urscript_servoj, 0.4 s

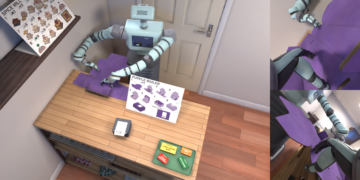R joints -19 58 25 102 150 -107 -50, 271 -423 910, 7 29 -96, 21 93 29, 46, tips 13 8 104, 17 67 106, 4 67 105. L joints 91 -11 -81 36 128 -55 -39, 436 -266 902, 8 -4 -100, 22 97 -3, 81, tips 13 11 102, 18 -89 104, 3 -90 105. Torso joints 269. Base. Camera 1622 237 2446, -60 -13 -79, -17 98 -3
servoj([-0.3253, 1.0082, 0.4321, 1.7730, 2.6203, -1.8712, -0.8713]) # right
rq_move(110) # right
set_thumb([0.013, 0.008, 0.104]) # right
set_index([0.017, 0.067, 0.106]) # right
set_middle([0.004, 0.067, 0.105]) # right
servoj([1.5911, -0.1840, -1.4189, 0.6282, 2.2391, -0.9543, -0.6840]) # left
rq_move(0) # left
set_thumb([0.013, 0.011, 0.102]) # left
set_index([0.018, -0.089, 0.104]) # left
set_middle([0.003, -0.090, 0.105]) # left
set_torso([0.269])
set_base([0.000, 0.000, 0.0000])

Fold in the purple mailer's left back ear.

servoj([-0.2550, 1.0767, 0.4270, 1.8084, 2.6309, -1.8479, -0.7678]) # right
rq_move(142) # right
set_thumb([0.013, 0.018, 0.104]) # right
set_middle([0.003, 0.067, 0.105]) # right
servoj([1.5806, -0.2108, -1.4189, 0.5799, 2.2421, -0.9648, -0.7020]) # left
rq_move(26) # left
set_thumb([0.014, 0.006, 0.103]) # left
set_middle([0.002, -0.086, 0.107]) # left
